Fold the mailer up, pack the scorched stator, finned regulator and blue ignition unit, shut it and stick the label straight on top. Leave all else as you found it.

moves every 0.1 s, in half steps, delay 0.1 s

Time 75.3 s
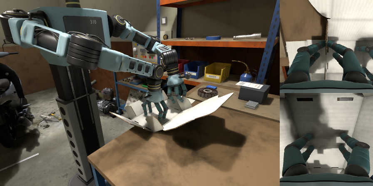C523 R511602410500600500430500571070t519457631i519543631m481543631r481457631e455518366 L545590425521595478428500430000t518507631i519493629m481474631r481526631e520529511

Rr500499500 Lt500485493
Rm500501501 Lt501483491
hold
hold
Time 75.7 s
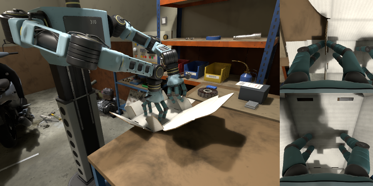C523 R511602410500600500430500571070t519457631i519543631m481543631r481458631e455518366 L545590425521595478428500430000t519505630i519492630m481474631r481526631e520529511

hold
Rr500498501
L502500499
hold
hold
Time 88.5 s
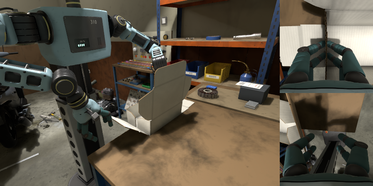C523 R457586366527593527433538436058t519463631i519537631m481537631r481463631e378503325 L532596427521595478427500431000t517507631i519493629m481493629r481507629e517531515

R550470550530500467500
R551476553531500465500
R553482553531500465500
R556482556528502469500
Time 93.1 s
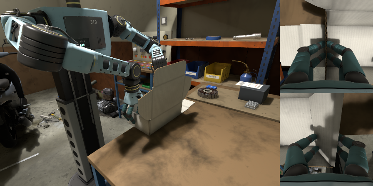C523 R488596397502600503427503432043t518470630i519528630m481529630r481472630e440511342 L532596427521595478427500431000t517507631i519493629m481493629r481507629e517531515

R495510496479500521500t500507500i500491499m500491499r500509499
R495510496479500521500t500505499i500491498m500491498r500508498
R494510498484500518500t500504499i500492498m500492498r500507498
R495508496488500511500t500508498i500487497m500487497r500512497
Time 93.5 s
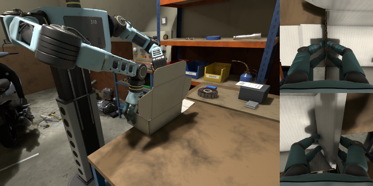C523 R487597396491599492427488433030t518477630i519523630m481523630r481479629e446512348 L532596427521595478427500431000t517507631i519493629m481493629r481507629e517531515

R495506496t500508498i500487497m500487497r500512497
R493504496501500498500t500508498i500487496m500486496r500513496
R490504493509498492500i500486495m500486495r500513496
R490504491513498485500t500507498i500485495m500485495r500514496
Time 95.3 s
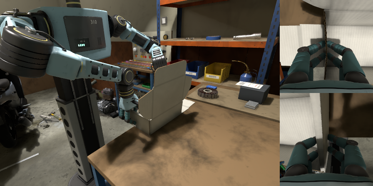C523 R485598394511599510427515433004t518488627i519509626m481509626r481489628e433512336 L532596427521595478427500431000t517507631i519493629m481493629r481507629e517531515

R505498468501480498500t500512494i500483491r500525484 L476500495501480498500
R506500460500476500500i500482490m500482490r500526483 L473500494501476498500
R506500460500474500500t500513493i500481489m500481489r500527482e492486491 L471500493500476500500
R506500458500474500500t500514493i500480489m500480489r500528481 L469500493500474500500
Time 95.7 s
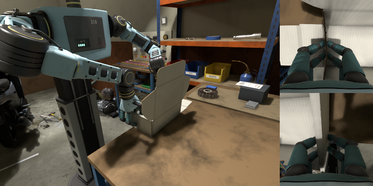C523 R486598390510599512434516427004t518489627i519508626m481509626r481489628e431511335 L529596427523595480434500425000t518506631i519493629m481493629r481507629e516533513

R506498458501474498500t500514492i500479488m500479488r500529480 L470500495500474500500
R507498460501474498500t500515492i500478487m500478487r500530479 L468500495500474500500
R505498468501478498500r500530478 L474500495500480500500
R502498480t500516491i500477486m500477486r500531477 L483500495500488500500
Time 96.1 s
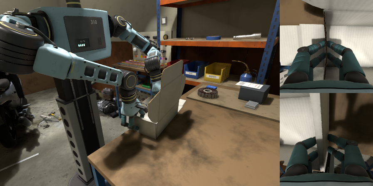C523 R487598383509599513444516419004t518489627i519508626m481508626r481489628e429509333 L525596426525595483445500417000t518506631i519493629m481493629r481507629e515536511

Rt500517490i500476485m500476485r500532475
Ri500475484m500475484r500533474
hold
Rt500519489i500473482m500473482r500534472
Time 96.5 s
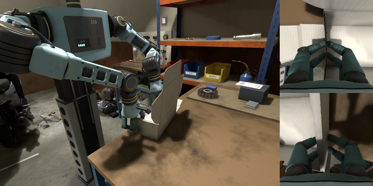C523 R488598380508599514450516415003t518489627i519508626m481508626r481489628e428509333 L523596425526595485451500413000t518506631i519493629m481493629r481507629e515538509

Rt500504497i500489494m500489494r500520487
Rt500481500i500510499m500510499r500491498
Rt500480500i500508498m500508498r500492498
Rt500479499i500508497m500508497r500492497
Rt500496501i500513501m500513501r500488500
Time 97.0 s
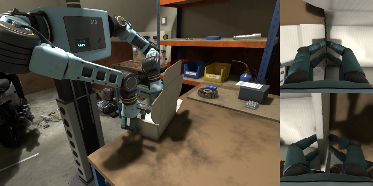C523 R488598380508599514451516415026t518473627i519514625m481514625r481484626e428509333 L523596425526595485451500413000t518506631i519493629m481493629r481507629e515538509

Rt500503503i500513505m500514505r500489504
Rt500506504i500507504m500507504r500494504
Ri500502504m500502504r500498504
Ri500502503m500501503r500499502
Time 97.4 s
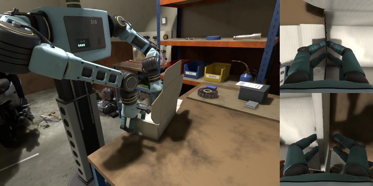C523 R488598380508599514451516415037t518472629i519525627m481526628r481474628e428509332 L523596425526595485451500413000t518506631i519493629m481493629r481507629e515538509

Rt500500501r500499502
Ri500501502m500501502
Ri500500501r500500501
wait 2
R504456501485500510500t500505500i500496500m500495500r500505500
R510416501472502517500
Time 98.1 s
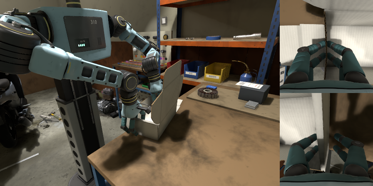C523 R488598380508599514451516414037t518473631i519527631m481527631r481473631e428509332 L523596425526595485451500413000t518506631i519493629m481493629r481507629e515538509

R512396503473502515500t500505500i500495500m500495500r500505500
R505408504t500505500i500496500m500495500r500505500 L499502502
R499442502t500505500i500496500m500495500r500505500
R497474497t500505500i500496500m500495500r500505500
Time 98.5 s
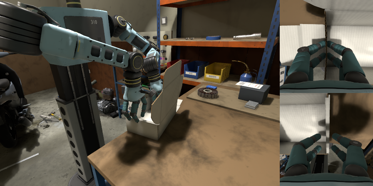C523 R489583380501600501449501414026t518480631i519522631m481521631r481479631e433501335 L523596425526595485451500413000t517506631i519493629m481493629r481507629e515538509

R497498497t500505500i500496500m500495500r500505500
R498506499t500505500i500496500m500495500r500505500
R499508502t500505500i500496500m500495500r500505500
R499506502t500505500i500496500m500495500r500505500
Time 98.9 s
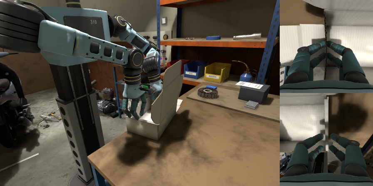C523 R489582380500600500449501414015t518486631i519517631m481515631r481485631e433499335 L523596425526595485451500413000t517506631i519493629m481493629r481507629e515538509

R498506499t500505500i500496500m500495500r500505500
R498508499t500505500i500496500m500495500r500505500
R498514499t500505500i500496500m500495500r500505500
R498520501t500504500i500498500m500495500r500505500
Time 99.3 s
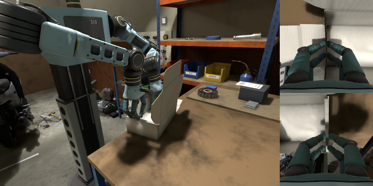C523 R489583380500600500449501414004t518492631i519513631m481509631r481490631e433500335 L523596425526595485451500413000t517506631i519493629m481493629r481507629e515538509

R498526501i500502500m500495500r500505500
R498528499t500505497i500492497m500492496r500508496
R498530499m500493497
R498528499500500500500
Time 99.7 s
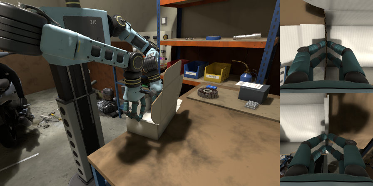C523 R489584380500600500450501414000t518494631i519509630m481506629r481494631e434501335 L523596425526595485451500413000t517506631i519493629m481493629r481507629e515537509

Rr500506497
hold
hold
R498510501t500502500i500499500m500497500r500503499 L501496498t500495498i500508497m500503499r500497499
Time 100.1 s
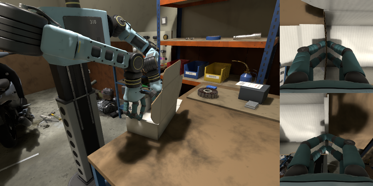C523 R489585380500600500450500413000t518495630i519506629m481506629r481494630e434501335 L523596425526595485451500413000t517506631i519493629m481493629r481507629e515538509

R499492502t500499500i500500501m500501500r500501500 L501492498t501500500i500501500m500501500r500501500
R499476504t500498500i500502500m500502500r500498500e502482501 L501488498t500502500i500498500m500498500r500502500
R499462504t500495500i500504500m500504500r500496500 L498478501t500504500i500496500m500496500r500503500
R497466503t500488501i500511501m500511501r500488501 L487444509t500512499i500489500m500489500r500510500
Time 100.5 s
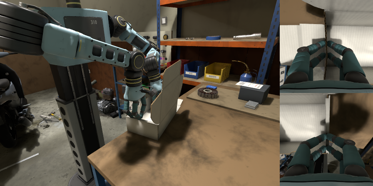C523 R490583380500600500450500414000t518494630i519508629m481508629r481493630e434501335 L523595425526595485451500413002t518509631i519491630m481491630r481509630e515538509

Rt500476501i500524502m500524502r500477501 L480412519498500501500t501524499i500476500m500476500r500524501
R498492501t500467501i500534502m500534502r500467501 L487406544490502512500t501525500i500475501m500475501r500526501
Rt500466500i500535501m500535501r500465500 L502424571482504526500r500519501
Ri500524500m500524500 L521460600471508542500
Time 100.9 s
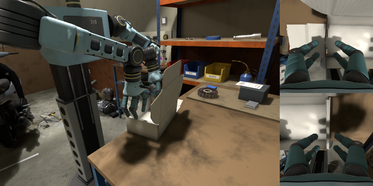C523 R490579380500600500450501414051t518466631i519533632m481533632r481468632e434498335 L521582429523596482450495413047t518532631i519469631m481470631r481530631e517533513

L535488616461510553500
L543508623455510560500
L552518620451506559500r500501500
L559536611449492547500
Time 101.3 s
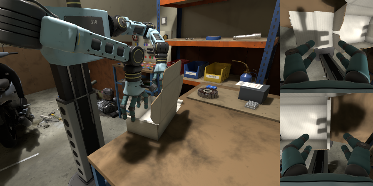C523 R490579381500600500450500414086t518449631i519551631m481551631r481449631e434498335 L525581448490592462451462421058t519537631i519463631m481464631r481536631e511505536

L559556603448476537500
L554574599449460525500
L545584597451450519500
L538594590452444515500
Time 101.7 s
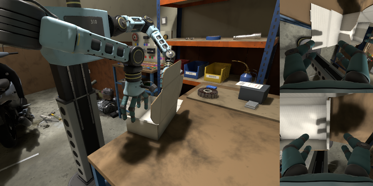C523 R490579381500600500450501414086t518449631i519551631m481551631r481449631e434498335 L534590465478572434474431433058t519537631i519463631m481463631r481537631e508495539

R497506503 L530602576455444512500
R508538517495500503500 L517614547466456509500
R518578532490500505500 L505616518480470505500
R518608532 L496586499491484502500
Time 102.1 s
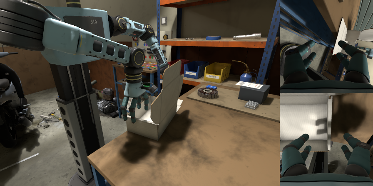C523 R490583382499600499450499414086t518449631i519551631m481551631r481449631e435499336 L539608477496552415497415448058t519537631i519463631m481463631r481537631e508509538

R509616519495500503500
R500590506
R494558500 L493498494
R494534500 L489496486500500500500
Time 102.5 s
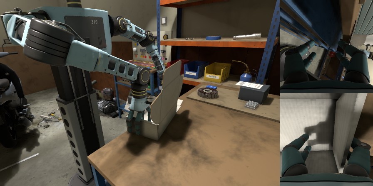C523 R493600386497600496450495414086t518449631i519551631m481551631r481449631e442509343 L539616476500550414500414450058t519537631i519463631m481463631r481537631e507519535

R496524501 L484496477
L480498467
Rt501499501 L481492465
L485468473
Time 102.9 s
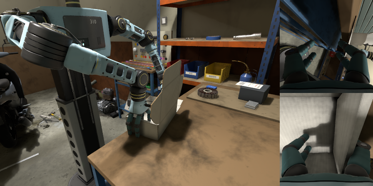C523 R492602385499600498449498414086t518449631i519551631m481551631r481449630e442510343 L537616472500550414500414450058t519537631i519463631m481463631r481537631e507519535

Rr500499501 L491438481
Ri500501500 L488418478500504500500
R496520499 L486412471504508499500r500503500
Rt501497500i500501499r500497501 L484412464509514498500r500504501
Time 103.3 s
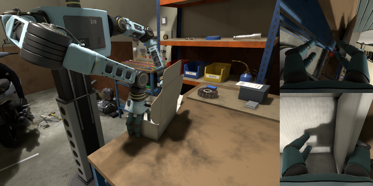C523 R493602386500600499450499414086t518450631i519552631m481551631r481450631e441510343 L535606469499550414500414450058t519537631i519463631m481463631r481535631e508512537

L481416457511518499500
Rt501497500 L481420451513524498500r500503501
Rm500501500 L478426446517528499500
Ri500499500 L478432439518532497500r500502500
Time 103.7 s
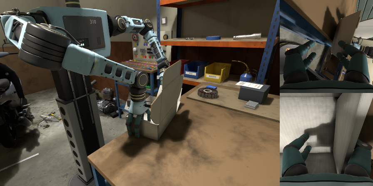C523 R492602385500600499450499414088t518449631i519552630m481551631r481449631e441511343 L531592462490556418493417444058t519537631i519463631m481463631r481537632e508500539

L476440434520536497500
Ri500499501 L475450430518538495500
L473458428518538495500
L472468425519538493500
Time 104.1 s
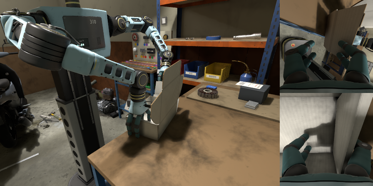C523 R492602385500600500450500414087t518449631i519552631m481552631r481449631e441511343 L527582451475565428479424438058t519537631i519463631m481463631r481537631e508496539

Rr500498500 L471478421517536492500r500502499
Rt501497500m500499500 L467492420515526492500
L463504420515512492500
L461522426520504489500r500501500e521572456
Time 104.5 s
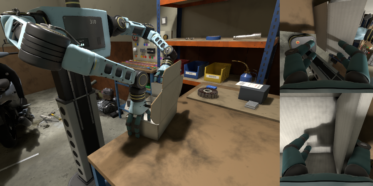C523 R492602385500600499450500414087t518449631i519552631m481552631r481449631e441511343 L521579438465573441464431437058t519537631i519463631m481463631r481538631e511507536

L463538435525500485500e524568447
L471548450533500480500r500499500
Rr500497501 L479550465538500478500t500502500
L488544478540500476500
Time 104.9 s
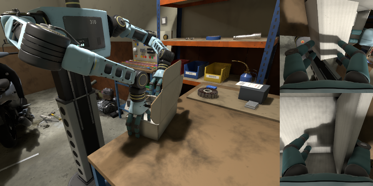C523 R492602385500600499450500414087t518449631i519552631m481551631r481449631e441511343 L515584429470582451459443429057t519536631i519463631m481463631r481539631e515519527

L493536488538498476500
L498524493528498483500t500501500
Rr500498500 Lt500501500
Rt500499500i500499500m500498500r500500501
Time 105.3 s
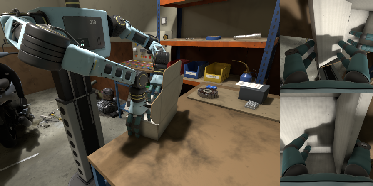C523 R492602385500600500450500413088t519447631i519551631m481551631r481448631e441511343 L514590426482594470453466419059t519537631i519463631m481463631r481538631e517527518

Rt500504501i500493501m500493501r500507501
Rt500506501i500491501m500490501r500509501
Ri500491501r500510501 Lr500499501
Rt500506500i500493500m500493500r500510501
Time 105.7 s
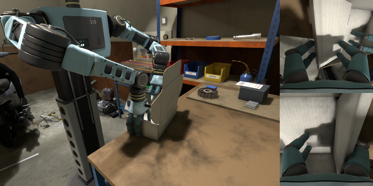C523 R493602386500600500450500414081t519449631i519546632m481545632r481450631e441511343 L514591426483594471453467418059t519538631i519463631m481463631r481538631e518528517

Rt500504500i500498500m500498500r500507501 L501506502506502495500i500505500m500505500
Rt500503500i500501500m500501500r500505501 L504512501515504490500
Rt500502501i500503500m500503500r500504501 L504516501522504488500i500505500m500505500
Ri500503500m500503500r500503501 L504518501523504486500i500505500m500505500r500500499
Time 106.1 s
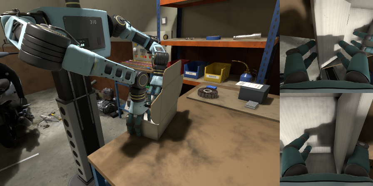C523 R493602386500600500450500414078t519449631i519544632m481543632r481450631e441511343 L514592426485595474452470418056t519538631i519466631m481466631r481538631e518529516

Rt500501501m500502500 L503518503522502488500i500505500m500505500
Ri500502500m500502500r500502501 L503518503521500485500i500505500m500505500
L503516503523500486500i500505500m500505500
Rt500501500 L503512503523500484500i500505500m500505500r500500501
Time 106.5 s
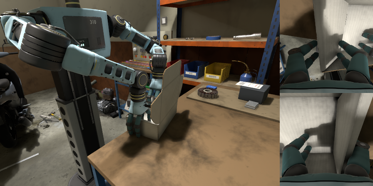C523 R493602385500600500450500414082t519449631i519547632m481547632r481449631e441511343 L515595427493599489449487415051t519538631i519471631m481472631r481538630e519532510

Ri500501500m500501500 L503512503525500485500i500505500m500505500
L503512503525500485500i500505500m500505500
L501512502527500485500i500505500m500505500
Rr500502501 L503510505528500483500i500505500m500505500
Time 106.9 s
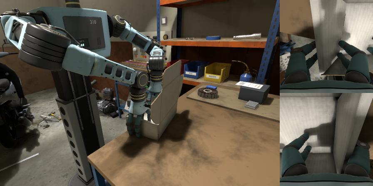C523 R493602385500600500450500414084t519449631i519548632m481548631r481449631e441511343 L516597428501600503448503415045t519538631i519477631m481477631r481539631e520534503

L503508505523500484500i500505500m500505500
L503508505518500489500i500499500m500505500
L503506505i500498500m500505500
L504506507502500499500m500505500
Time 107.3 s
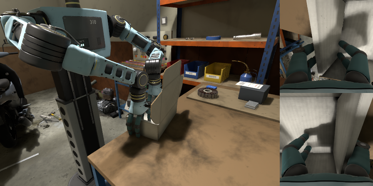C523 R493602385500600500450500414084t519449631i519549632m481548631r481449631e441511343 L516598428509598516449519416042t519538631i519480631m481482631r481539631e520536496

L504504507494500505500m500505500
L505502510487500509500t500493499i500509497m500508497r500490499
L505502510482500511500
L506500508480500511500i500509498r500490499
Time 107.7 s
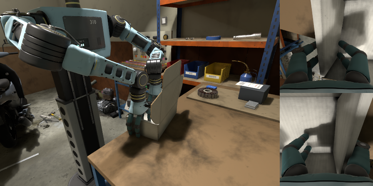C523 R493602385500600500450500414084t519449631i519549632m481548631r481449631e441511343 L517598430507599513449514415038t519536631i519482630m481488630r481536631e520536497

L504500507480500513500t500494500i500508499m500508498r500490499
L505498506477500514500t500493500i500508499m500509498r500489499
L503498505475500515500t500492499i500508498m500510497r500488498
L503498505472500517500t500492499i500508497m500511496r500487497
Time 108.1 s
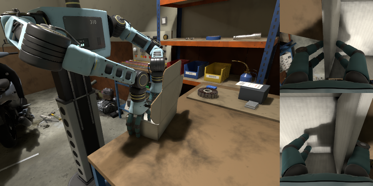C523 R493602385500600500450499414084t519449631i519549632m481548631r481449631e441511343 L517598430499600500448500414024t519530630i519490629m481491630r481530631e520533505

L503498503475500514500t500492499i500509496m500512495r500487497
L501498502485500510500i500510496m500513494r500487497
Lt500492498i500511495m500514493r500485496
Lt500491498i500512494m500515493r500484496
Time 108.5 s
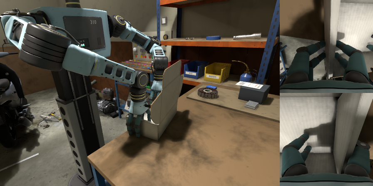C523 R493602386500600500450499414084t519449631i519549632m481548631r481449631e441511343 L517598431492599488449485415020t519528631i519492629m481493630r481528631e518531512

Lt500490497i500513493m500516492r500483495
Li500514493m500517492r500482495
Lt500489497i500515492m500518491r500481494
Li500516491m500519490r500482494
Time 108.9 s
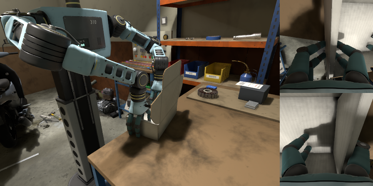C523 R493602386500600500450499414084t519449631i519549632m481548631r481449631e441511343 L518598431491599488449485415016t519525630i519493628m481494629r481525630e518530513

Lt500491497i500517490m500519489r500482494
Lt500492498i500517490m500520488r500483494
L497496495498500499500t500493498i500518490m500520488
Li500518488m500521487r500485494
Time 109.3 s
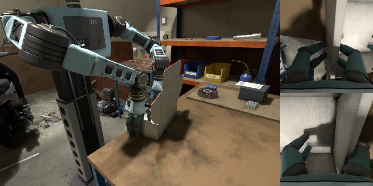C523 R493602386500600500450499414084t519449631i519549632m481548631r481450631e441511343 L518599431491599488449485415008t519519628i519495627m481496629r481519629e518530513

Lt500494498i500516490m500520487r500484494
Lt500493497i500517489m500521486r500483493
L497496495490500505500i500518488m500522485r500482492
L497496497478500512500t500492497i500519487m500523484r500481491
L499498498467500520500i500520487m500524483r500480491
